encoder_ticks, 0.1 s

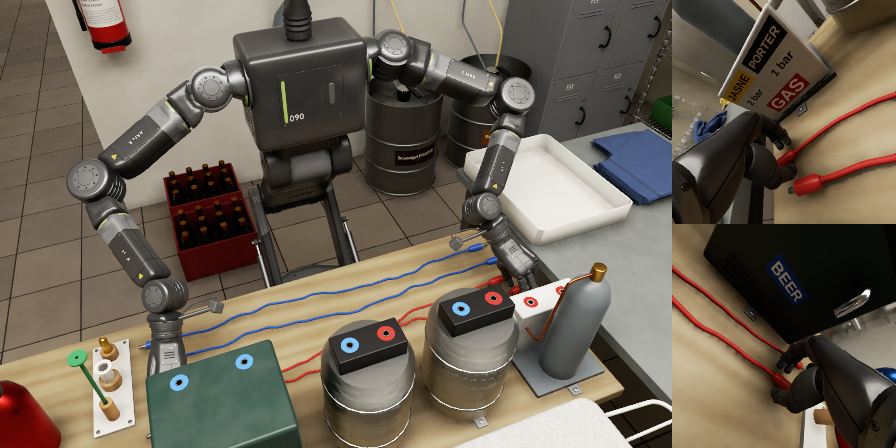R joints 33 65 -57 90 22 -41 47, 491 -458 17, 8 -25 -97, 100 -2 9, 29, tips 15 25 124, 24 69 125, 7 69 125, -10 40 66, -22 39 59. L joints 56 59 -91 99 10 -59 81, 489 371 18, 10 26 -96, -97 -18 -15, 29, tips 14 -25 124, 24 -69 125, 7 -69 125, -10 -40 66, -21 -39 60. Torso joints 308. Base. Camera 1150 -304 1002, -71 23 -67, 34 94 -3
2418,2785,1398,3074,2303,1587,2587,29,15,25,124,24,69,125,7,69,125,-10,40,66,-22,39,59,2684,2722,1017,3176,2167,1376,2968,29,14,-25,124,24,-69,125,7,-69,125,-10,-40,66,-21,-39,60,308,0,0,2048

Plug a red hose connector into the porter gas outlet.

2413,2778,1397,3064,2295,1592,2590,29,15,25,124,24,69,125,7,68,125,-10,40,67,-21,39,59,2677,2717,1015,3168,2160,1381,2974,29,15,-25,124,24,-68,126,7,-69,125,-10,-40,65,-21,-39,60,308,0,0,2048
